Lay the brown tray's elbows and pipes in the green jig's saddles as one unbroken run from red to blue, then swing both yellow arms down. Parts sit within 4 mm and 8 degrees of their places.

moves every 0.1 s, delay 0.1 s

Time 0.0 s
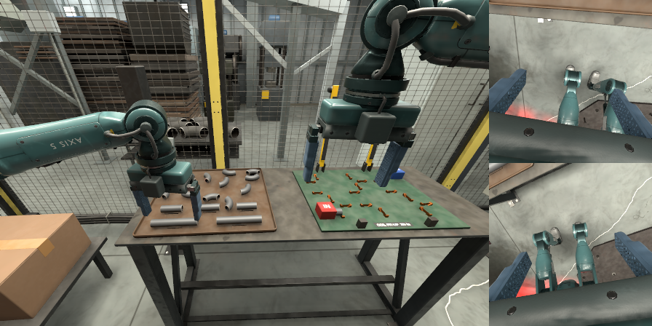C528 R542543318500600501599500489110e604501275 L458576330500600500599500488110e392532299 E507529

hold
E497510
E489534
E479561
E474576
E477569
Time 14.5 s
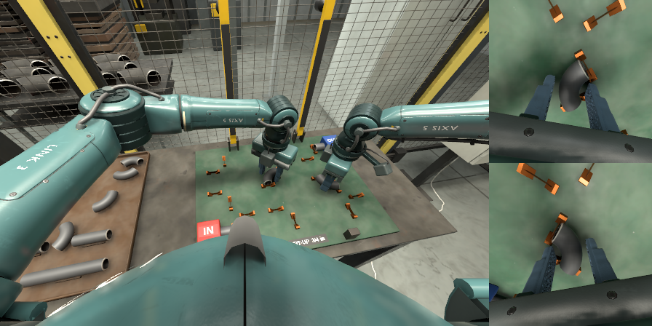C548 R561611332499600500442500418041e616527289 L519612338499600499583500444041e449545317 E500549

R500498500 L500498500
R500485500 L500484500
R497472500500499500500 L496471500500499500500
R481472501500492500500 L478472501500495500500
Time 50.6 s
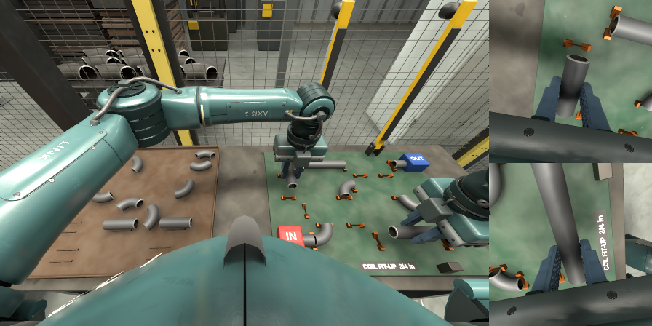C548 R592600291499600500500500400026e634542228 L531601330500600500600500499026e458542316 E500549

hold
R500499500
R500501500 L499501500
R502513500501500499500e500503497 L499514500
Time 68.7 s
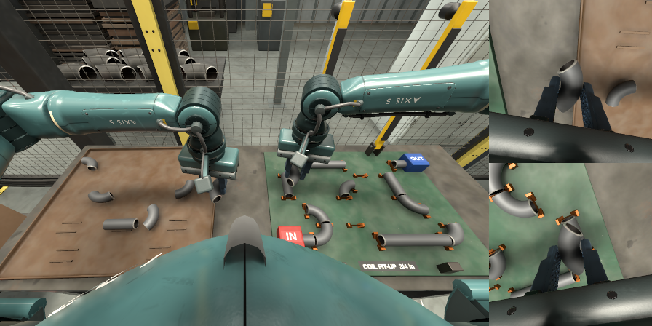C548 R535595326500600500401500515028e602524301 L485596315499600499401499513028e408540309 E500549

R555503512500474500500 L547502498500474499500
R553504517500474500500e526505473 L547503499500474500500
R552505519500473500500e521504476 L548504499500475500500
R551505522501473500500e516504480 L548505499501475500500
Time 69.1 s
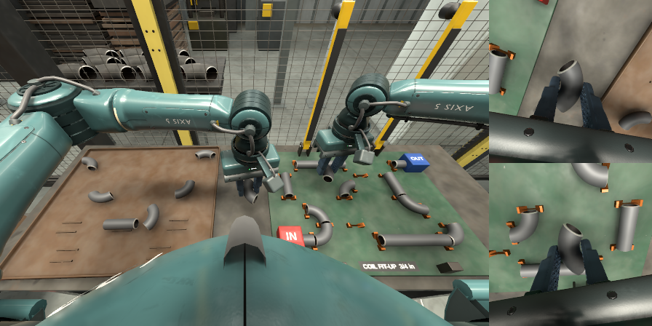C548 R560597333499600500404499473028e618527286 L507597314499600499404499472028e433542316 E500549

R551505525501473500500 L548505498501475500500
R549505526501473500500 L547506498500475500500
R547506526501474500500 L546505499500476499500
R537505521501479500500 L537504500501480499500
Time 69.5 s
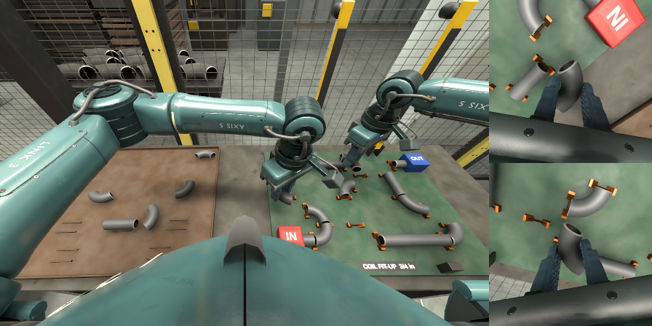C548 R579599342499600500418499443028e622529282 L524599314499600499418499443028e448543317 E500549

R526503515500485500500 L525503500501486499500
R513501509 L512502500500493500500
L504500500
R499499500501499499500
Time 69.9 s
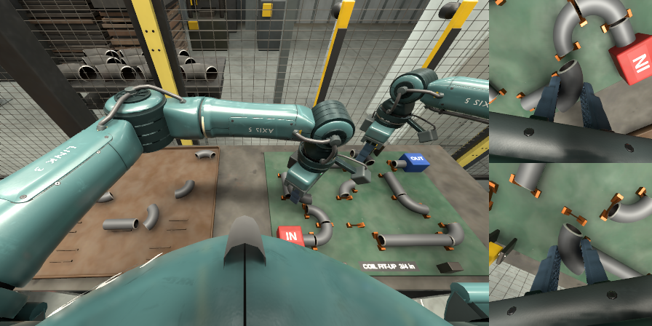C548 R588600348499600500429499429028e623531281 L534601314499600500429499430028e460544315 E500549

hold
R500499500500500500500
hold
R500500500 L500500500
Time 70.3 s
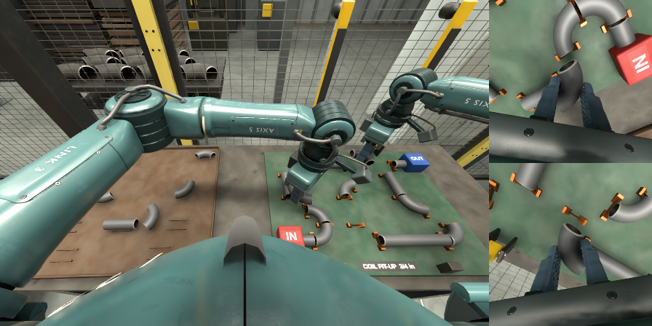C548 R588600348500600501430500429028e623531281 L534600314500600500429500430028e460544315 E500549

hold
hold
hold
R499500499
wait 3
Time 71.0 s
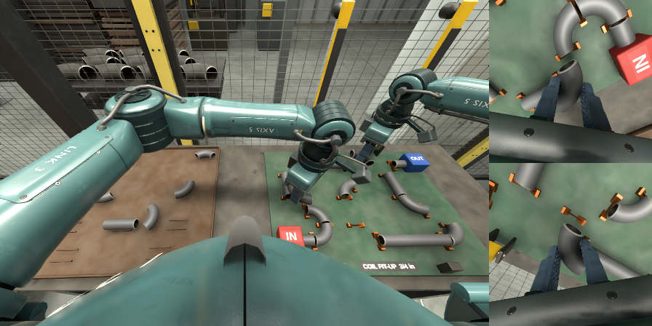C548 R588600348500600501430500429028e623531281 L534601314500600500429499430028e460544315 E500549

R500513500 L500514499501502499500
R500525500500499500500 L500527499501503499500
R500527500 L500528500
R499519500 L500519500500501499500
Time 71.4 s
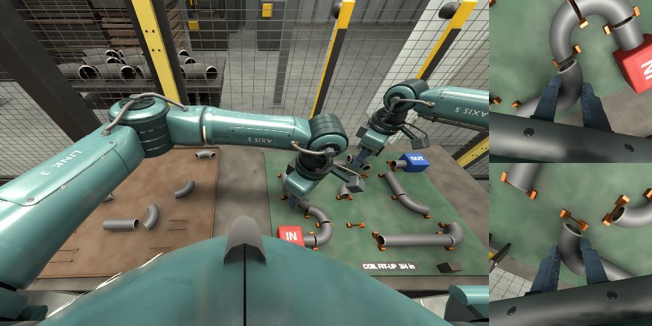C548 R588607348500600500430500428028e622533282 L534608314500600500427500432028e460547315 E500549

R499512499 L500512500
R500507500 L500507500
L500503500
hold
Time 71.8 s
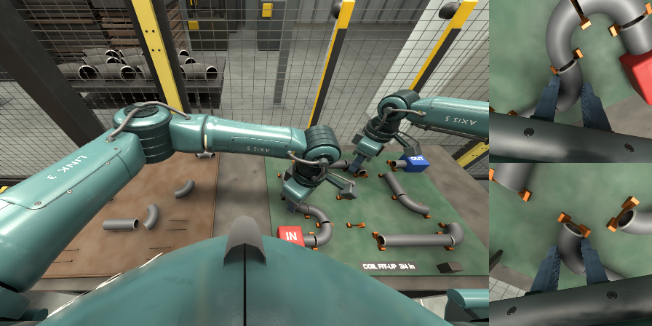C548 R588612348499600500430500428028e622535283 L534612314501600500427501432028e459550314 E500549

hold
hold
R500500500500500500513 L500500501500500501513
hold
L500500500500500500500
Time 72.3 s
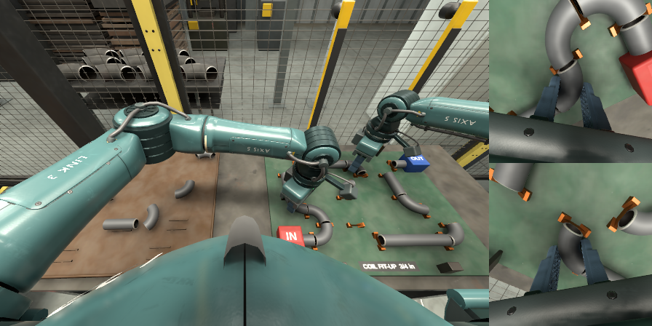C548 R588612348499600501430500428037e622535283 L534613314500600501427501432033e460550314 E500549

hold
R500492500 L500491499
R500477500e502489496 L500476499
R491471492500504500500 L488470501500506500500
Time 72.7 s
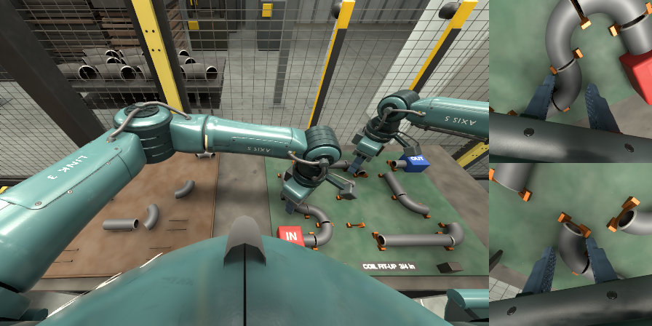C548 R588609348499600501430500428041e622533282 L534610313501600501427501432041e459548315 E500549

R473477478500511500500 L466477502500518500500
R459487470500516500500 L449486503500526500500
R452491471500517500500 L443491503500529500500
R449493474499517500500 L443493503499529501500
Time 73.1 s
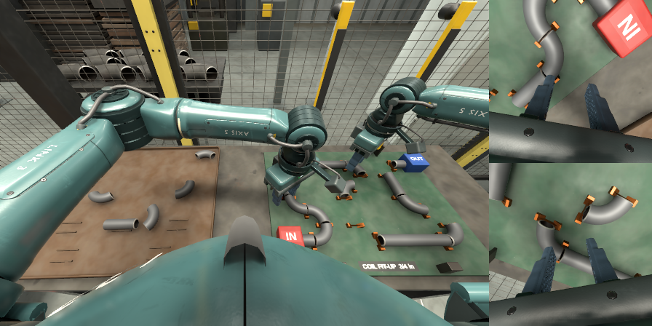C548 R578601340500600501421500438041e623531280 L522602314501600501414501449041e447544317 E500549

R447494478499518500500e485492520 L442495503499530501500
R446495482499518500500e480490525 L442496503499530501500
R445495485499518500500e474490529 L442496503500529500500
R445496488500518500500 L443497503500529500500
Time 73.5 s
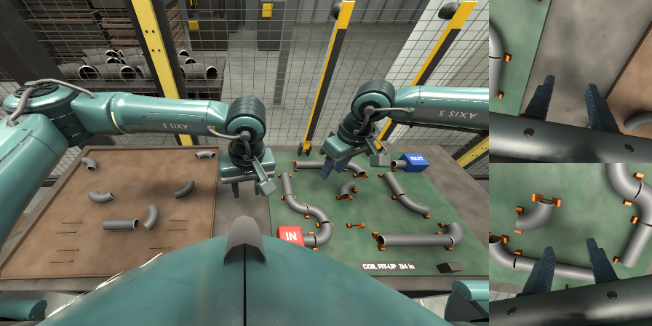C548 R554599330500600500407500462041e614527291 L495599315501600500400501495041e418541313 E500549

R444497490500518500500 L442498503500529501500
R443498491500518500500 L442498503500529501500
R444499493500518500500 L443499503499529501500
R444500495500518500500 L443500503499529500500e454493463
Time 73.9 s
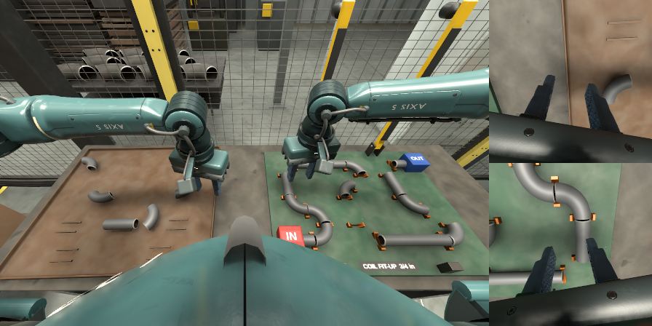C548 R533597326500600500401500484041e602525301 L474598316501600500405500531041e400540304 E500549

R443501497500518501500e451497524 L443501503500529500500
R443501497500517501500 L443501503501529500500
R444502498500517500500 L443502502500529501500
R444504499500518500500 L443504503500530501500
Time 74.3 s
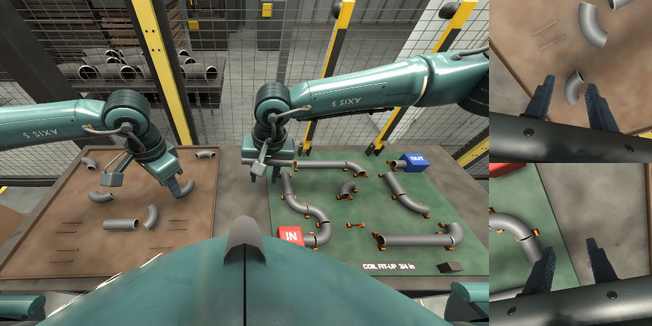C548 R506598324500600500401500513041e576525314 L447598317501600500429500571041e378538282 E500549

R443504501501518500500 L443504503500530500500
R443504502501517501500 L443505503500529500500
R443505503501517501500 L443505503500529500500
R444506504501518501500 L443506503500530500500
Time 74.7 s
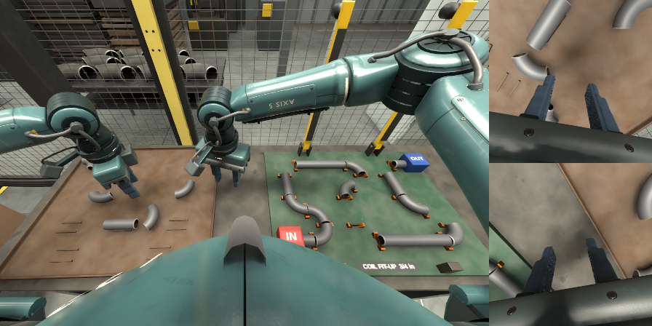C548 R482599324500600500407500538041e553528316 L423600318500600500464500593041e370539264 E500549

R444506505501518500500 L444506503500529500500
R450505505501515500500 L450505502501526500500
R462504504501511501500 L462504502501520501500
R478502503501507501500 L478502501501512501500
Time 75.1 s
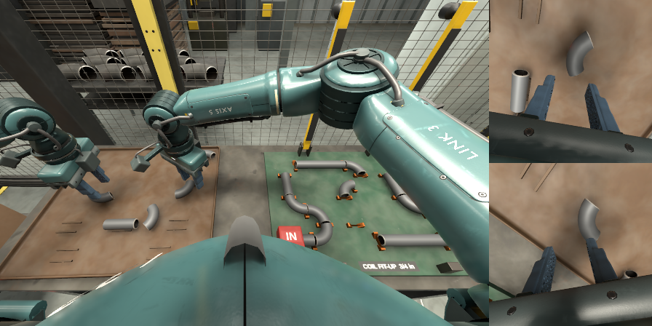C548 R460602325500600500419500558041e532532312 L401602319501600500502500600041e367538253 E500549

R491501503 L491501501500506501500
hold
L500500500500500500500
hold
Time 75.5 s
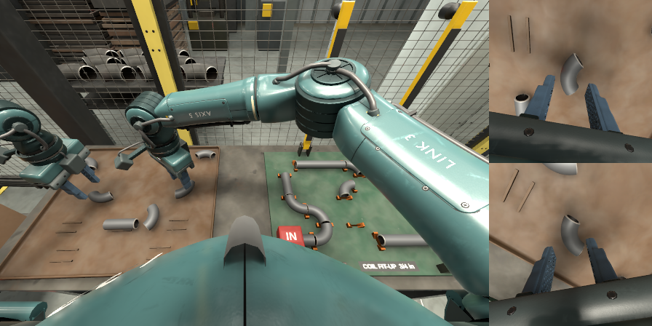C548 R456602326500600500421500562041e529533311 L397603319500600500511500599041e367538252 E500549

hold
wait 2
R500500501
hold
hold
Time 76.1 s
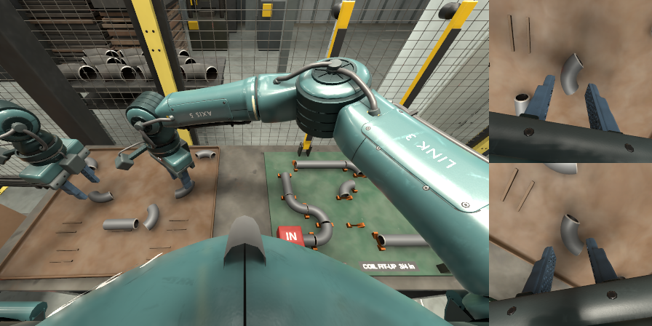C548 R456602326500600501421499562041e529533311 L397603319500600501510499599041e367538252 E500549

hold
R500513499 L502514500499498500500
R500527499499501501500 L504527500499496500500
R500530499 L503531500
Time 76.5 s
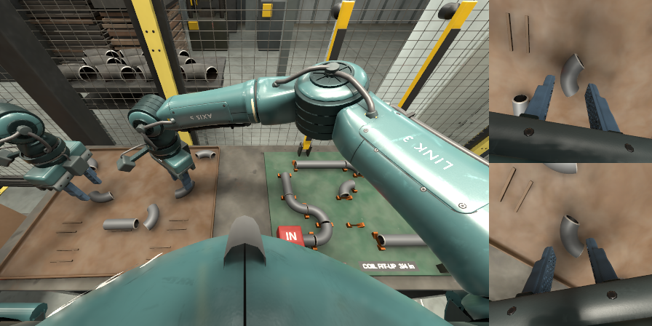C548 R456606326499600500421499562041e529534312 L398607319500600500508500600041e367539253 E500549

R500523500 L501523500
R501513500 L500513500
hold
hold
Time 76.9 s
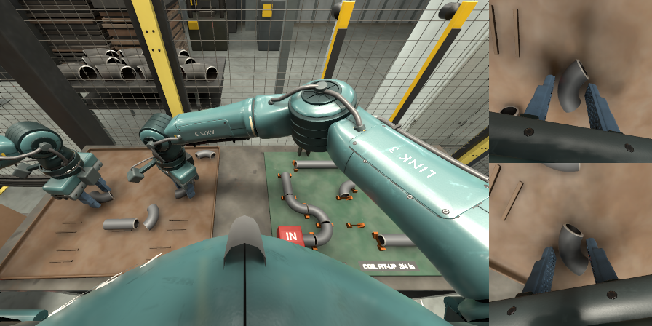C548 R456614326499600500422499562041e529540311 L398615319500600500507500600041e367540255 E500549

L500500499
hold
hold
R500500500500500500460 L500500500500500500460
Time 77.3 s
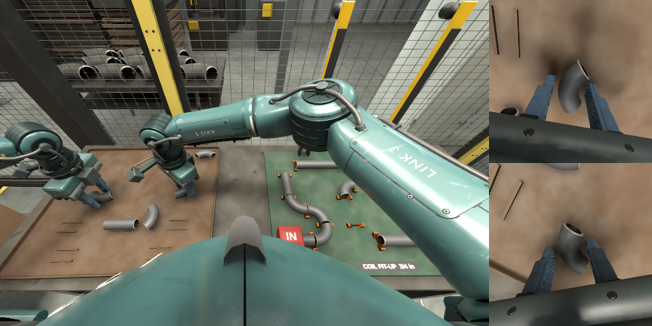C548 R456614326499600500422499562041e529539311 L398615319500600500507500600041e367540255 E500549

hold
hold
hold
hold
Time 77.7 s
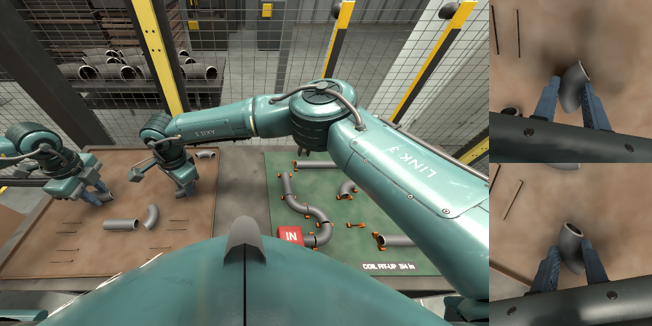C548 R456614326499600500422499562028e529539311 L398615319500600500507500600028e367540255 E500549

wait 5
R499500499
hold
hold
hold
R500483500 L500482500
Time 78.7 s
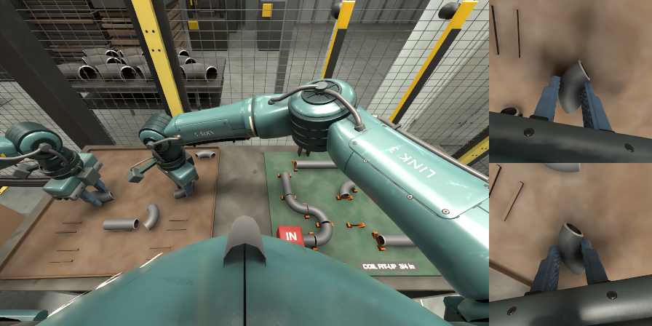C548 R456614326499600500422499562028e529539311 L398615319500600500507500600028e367540255 E500549

R503466500 L503466501500502500500
R520462501 L520462504500511500500
R538470502500501500500 L540470507499521500500e505495525
R551480504 L553479511500527500500e509495538
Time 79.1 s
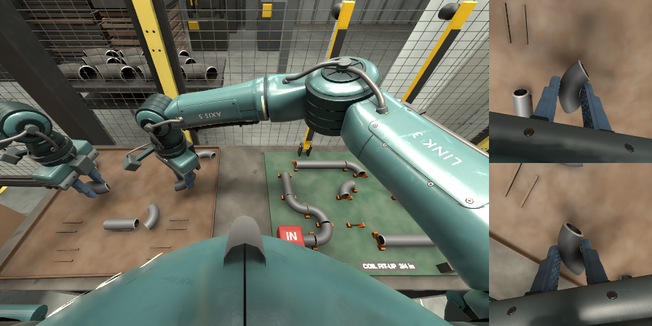C548 R464601326499600501422499563028e538531314 L406602321500600499522500598028e368539258 E500549

R554488503499502499500 L556487512500528500500
R556493502 L557493511500527500500
R556494503 L558494511500527500500
R556495503500501500500 L558495511500527500500
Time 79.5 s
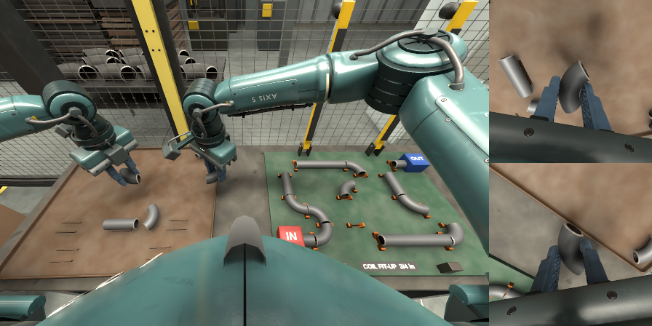C548 R487596328499600500423499564028e560525316 L430597326499600499558501581028e375538277 E500549

R556496502499502500500e553491492 L557495511500528499500e530497545
R557497503499502500500 L557496511500528499500e534496544
R557498503 L557497512500527500500
R556499503500501499500 L558498512500527500500
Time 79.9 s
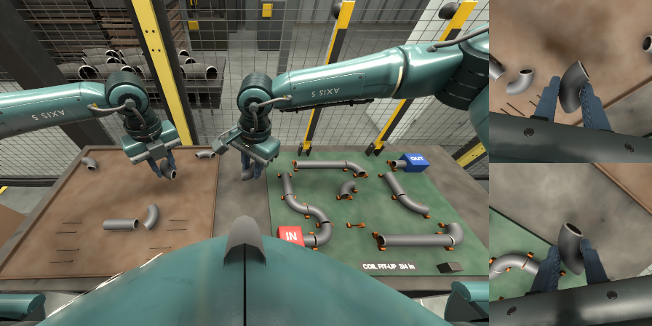C548 R507595329498600500425499566028e577523313 L451596330499600499583501556028e385537291 E500549

R555500503500502499500 L557499511500527499500
R555500502 L557500511500527499500
R555500502500501500500 L557501511501527499500
R556502503500501500500 L558501511501528500500
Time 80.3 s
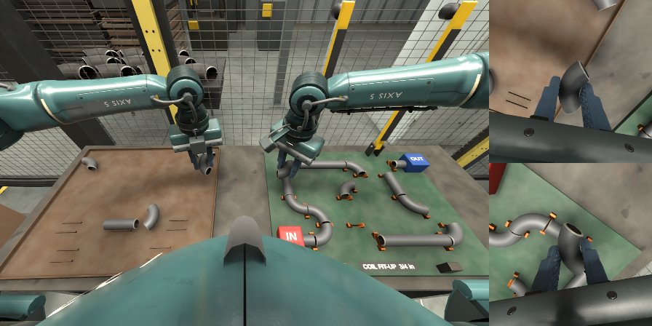C548 R533595330499600501426499567028e602524301 L478596336499600499599501515028e409538309 E500549

R556503503500502500500 L558502511500528500500
R555503503e535504467 L557503511500527499500
R555504503e529503468 L557504511500527499500
R554504503500501500500 L556505511501527499500e556501507
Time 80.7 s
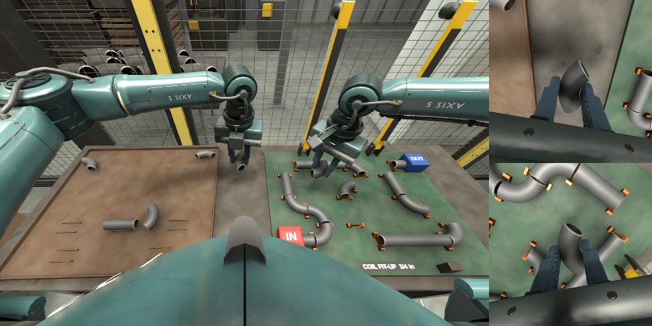C548 R554596332499600501427499568028e614525291 L499597340499600499598501480028e426539315 E500549

R555505503500502500500 L557506512501528499500e559499503
R555506504 L557506512501528499500e561501498
R552507503499501499500 L555506511501526500500
R543504503500501499500 L545503509501521500500
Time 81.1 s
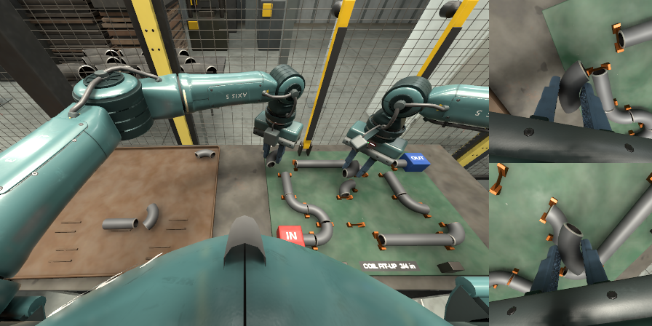C548 R577598333499600501428499570028e625528277 L523599345499600499582500443028e451539317 E500549

R530503501 L530503507501515499500
R514501501500501500500 L514502505500507499500
R504500501
L500499500500500500500
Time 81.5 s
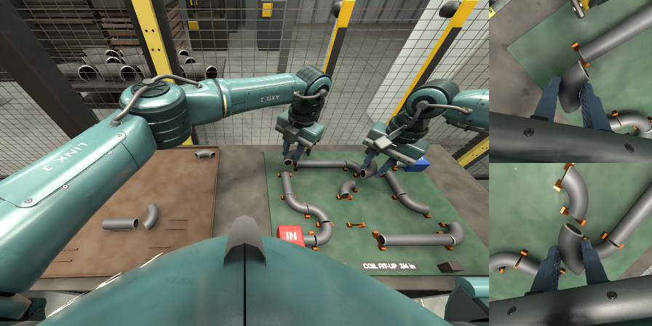C548 R588599334499600500429499571028e628530271 L534600347499600500570500429028e468540313 E500549

L499499500
R500502500 L499502501
R500513500500498499500 L499514501501499500500
R500525499501497499500 L499525501501498500500
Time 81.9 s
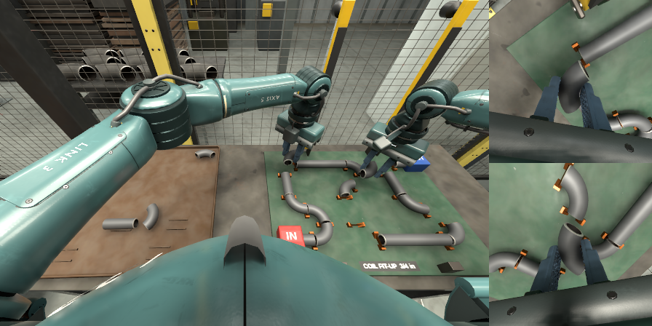C548 R588601334499600500429499570028e628531271 L534602347499600500570501429028e468541313 E500549

R500526499 L499526501500498500500
R500520499 L499520501
R500512500 L500513500
R500507500 L500507500
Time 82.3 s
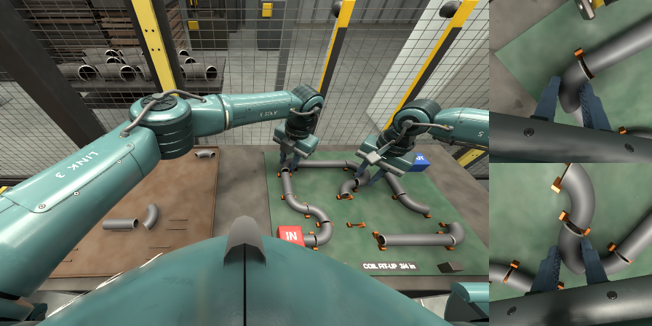C548 R588610334500600501428499569028e628533272 L533611347499600500572501430028e469545312 E500549

hold
hold
R500500500 L500500499
hold
R500500500500500500513 L500500500500500500513
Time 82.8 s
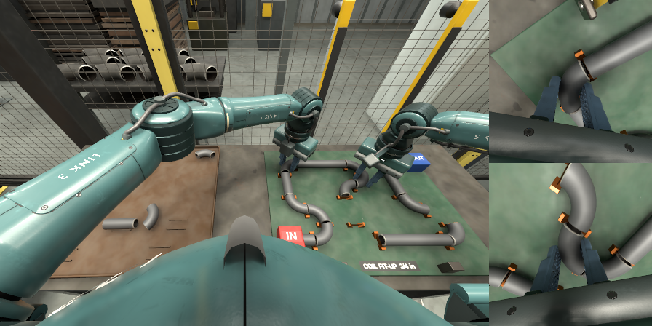C548 R588611334500600501428499569028e628534273 L533612347499600500572501430028e469546312 E500549

hold
hold
hold
R500498500 L500498500
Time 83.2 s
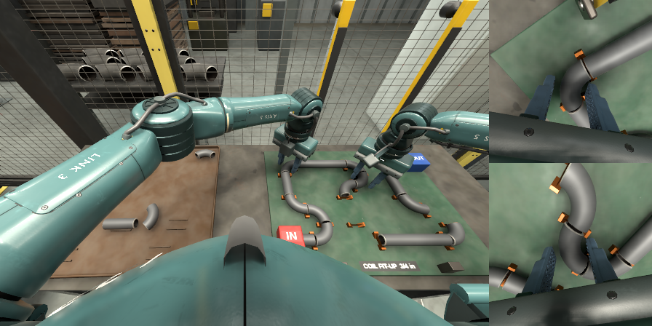C548 R588611334500600501428499569041e628534273 L533612347499600500572501430041e469546312 E500549

R500484500 L500485500
R497471499500499500500e500489498 L496472500500499500500
R478472496499496501500 L477472501500492500500
R458483491498492501500 L455482502500485500500
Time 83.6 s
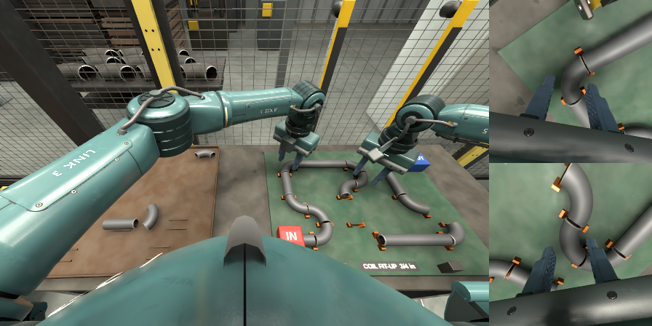C548 R588605334500600501427499569041e628532272 L533606347499600500572501430041e468543313 E500549

R448490489498490501500 L442490503500481500500
R446492489498490501500 L440492503500480500500
R446494488498491501500 L441494502499480500500
R446495488498491501500e478492530 L441495503499480500500
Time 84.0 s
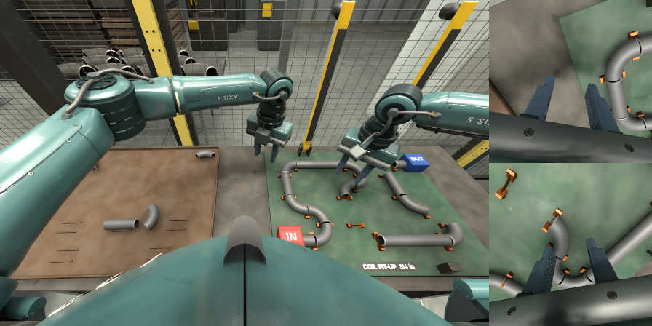C548 R568600330499600499419500559041e623529280 L512601348499600501587501450041e445539317 E500549

R446496489498490502500e474492531 L441496503499480500500
R446496489498490502500e471492531 L441496502500480501500
R446497489498490501500e468493531 L441497502500480501500
R446497489498490501500 L440498503499480500500
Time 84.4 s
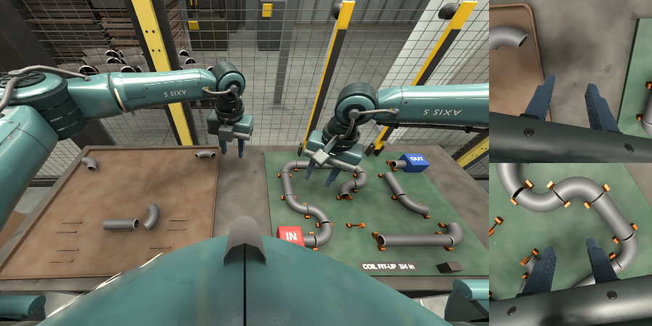C548 R545598325497600495412500547041e612526293 L487599349500600500597500477041e422538314 E500549

R446498489498490501500 L441499503499480500500
R447499489498491501500 L441499502500480500500
R447500488498491501500 L441500502500481501500
R446501488498490501500 L440501502500481500500
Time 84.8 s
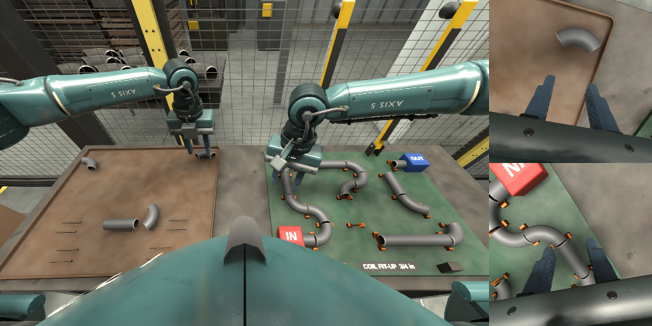C548 R523597320497600492406500534041e596525306 L463598350500600500600500506041e403537306 E500549

R446502489498490501500 L441503503499481500500
R446503489498490501500e450501515 L441503503500480500500
R447503489499490501500e450502511 L442503502500480501500
R447504489499490501500 L442504502500481501500
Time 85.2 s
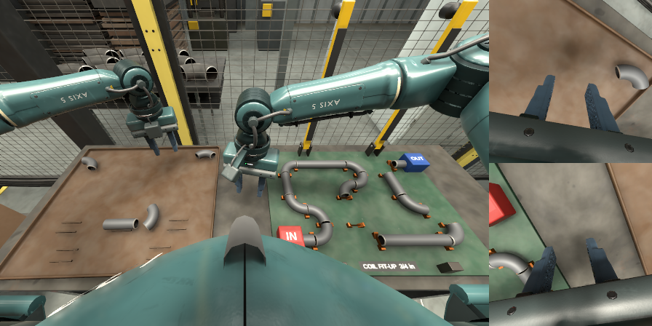C548 R500598315498599489402500520041e574526314 L438599351500600500594500534041e389538295 E500549

R446505489498491501500 L441505503500480500500
R446505489498491501500 L441505503500480500500
R446505489498490501500 L441505502500480500500
R448506489498490500500 L443506502500481500500
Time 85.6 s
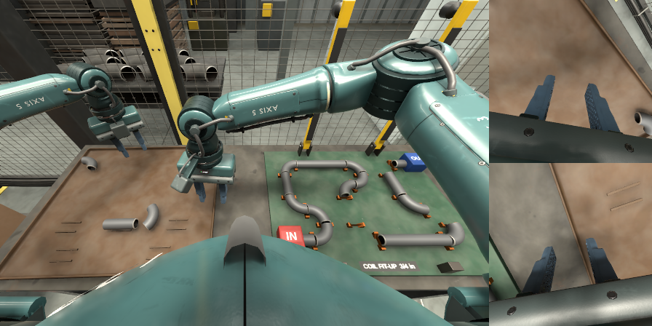C548 R477599310499599486400500506041e552529316 L413600351500600500580500559041e381539285 E500549

R455505491499492500500 L450505502500484500500
R464504493499494501500 L461504502500487501500
R480502496500496501500 L478502501500492501500
R493501499
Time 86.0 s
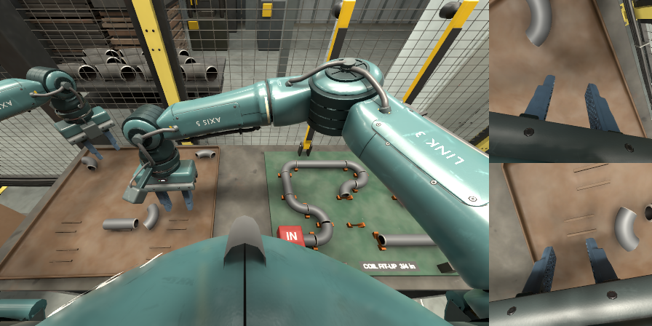C548 R458601305501598483400500494041e532534313 L392602352500600499564500577041e377540280 E500549

hold
hold
hold
hold
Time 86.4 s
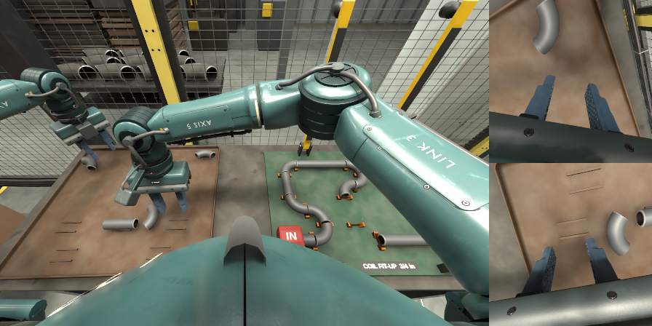C548 R457602305501599483400500493041e531534312 L390603352500600499562501578041e377540280 E500549

B500502500
B500508500
B500517499
B500525499
B500529500
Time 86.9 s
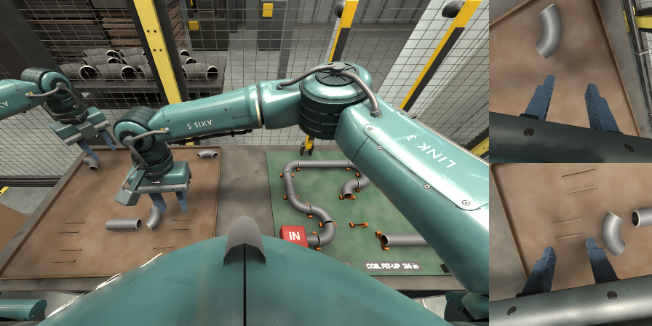C548 R456602305500599483400499493041e529534312 L390602352499600499562501578041e375540280 E500549

B500529500
B500525500
B500519500
B500510500
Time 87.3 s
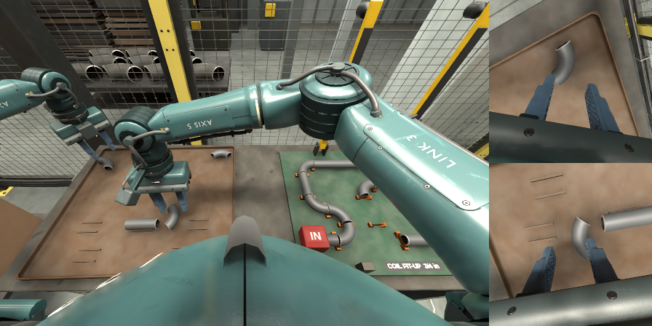C548 R457602305501599483400500493041e531534312 L390603352500600499562501578041e377540280 E500549

hold
hold
hold
hold
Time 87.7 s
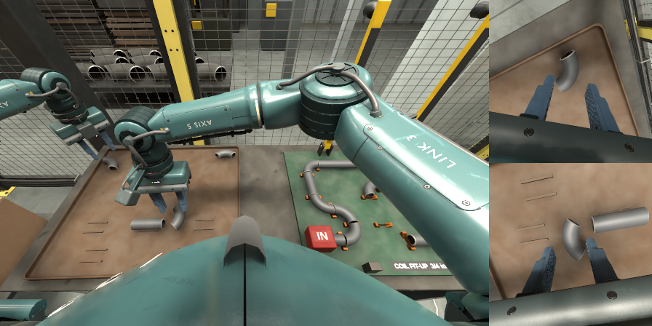C548 R457602305501599483400500493041e530534312 L390603352499600499562501578041e377540280 E500549

hold
hold
R499514500 L499514499
R499527499 L498527499501499500500
